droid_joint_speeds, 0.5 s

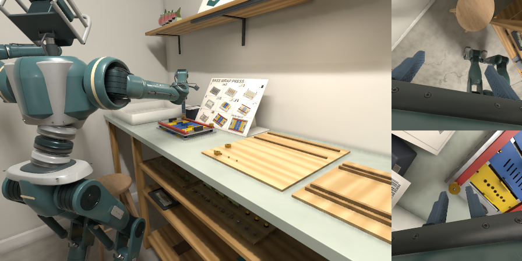R joints 74 25 -50 54 -122 106 89, 610 -267 86, 0 0 -100, -94 -34 0, 33. L joints -12 116 27 111 118 -93 30, 365 370 235, 0 0 -100, 0 -100 0, 110. Torso joints 369. Base. Camera -602 -725 327, 92 29 -28, 29 -96 -3

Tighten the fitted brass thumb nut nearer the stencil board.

[0.03, 0.52, -0.28, 0.49, 0.43, -0.04, -1.67, 0.67, 0.00, 0.00, 0.00, 0.00, 0.00, 0.00, 0.00, 0.00, 0.002, 0.000, 0.000, 0.000]
